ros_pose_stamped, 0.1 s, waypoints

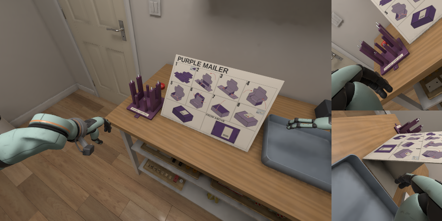R 418 -512 967, 10 -16 -98, 54 84 -8, 81, tips 13 -31 89, 18 110 90, 3 111 91. L 423 220 962, 9 -1 -100, -96 26 -9, 35, tips 12 -15 105, 18 -63 106, 3 -63 105. Base. Head 0 40. Camera 131 -1 1394, 69 0 -72, 0 -100 0
right_pose: {position: {x: 0.4180, y: -0.5123, z: 0.9668}, orientation: {x: 0.278, y: 0.956, z: -0.063, w: 0.073}}
right_gripper: {position: 0.0806}
right_thumb: {thumb_x: 0.0127, thumb_y: -0.0311, thumb_z: 0.0887}
right_index: {index_x: 0.0178, index_y: 0.1098, index_z: 0.0895}
right_middle: {middle_x: 0.0034, middle_y: 0.1108, middle_z: 0.0907}
left_pose: {position: {x: 0.4230, y: 0.2196, z: 0.9620}, orientation: {x: -0.607, y: 0.794, z: -0.032, w: 0.030}}
left_gripper: {position: 0.0350}
left_thumb: {thumb_x: 0.0125, thumb_y: -0.0155, thumb_z: 0.1047}
left_index: {index_x: 0.0180, index_y: -0.0633, index_z: 0.1055}
left_middle: {middle_x: 0.0033, middle_y: -0.0629, middle_z: 0.1049}
base: {forward: 0.0000, left: 0.0000, turn_left: 0.000}
head: {pan: 0.002, tilt: 0.699}

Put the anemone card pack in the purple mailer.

right_pose: {position: {x: 0.4177, y: -0.5121, z: 0.9670}, orientation: {x: 0.278, y: 0.956, z: -0.063, w: 0.074}}
right_thumb: {thumb_x: 0.0127, thumb_y: -0.0315, thumb_z: 0.0893}
right_index: {index_x: 0.0177, index_y: 0.1102, index_z: 0.0898}
right_middle: {middle_x: 0.0034, middle_y: 0.1111, middle_z: 0.0909}
left_pose: {position: {x: 0.4217, y: 0.2200, z: 0.9625}, orientation: {x: -0.604, y: 0.796, z: -0.036, w: 0.030}}
left_thumb: {thumb_x: 0.0129, thumb_y: -0.0155, thumb_z: 0.1046}
left_index: {index_x: 0.0179, index_y: -0.0618, index_z: 0.1055}
left_middle: {middle_x: 0.0043, middle_y: -0.0631, middle_z: 0.1049}
base: {forward: 0.0509, left: -0.0088, turn_left: 0.006}
head: {pan: 0.014, tilt: 0.699}
